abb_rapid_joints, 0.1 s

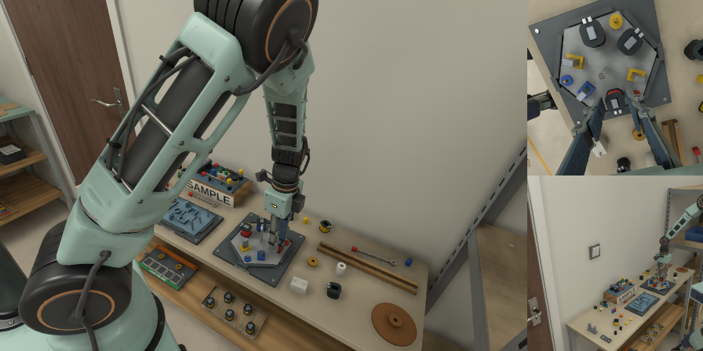R joints 18 33 33 120 -31 36 -74, 439 69 902, 0 -1 -100, 94 34 0, 38. Torso joints 386. Base. Camera 58 -297 1467, 54 63 -56, 78 -62 6
MoveAbsJ [18.2,32.9,33.3,119.6,-30.8,36.3,-73.5], vmax, fine, tool0;
g_MoveTo 37.8;
Set_torso [386.1];
Set_base [0.0,0.0,0.0];

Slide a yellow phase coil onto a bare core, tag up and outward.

MoveAbsJ [20.1,30.4,35.6,119.1,-28.4,39.1,-75.6], vmax, fine, tool0;
Set_base [0.1,0.0,0.0];
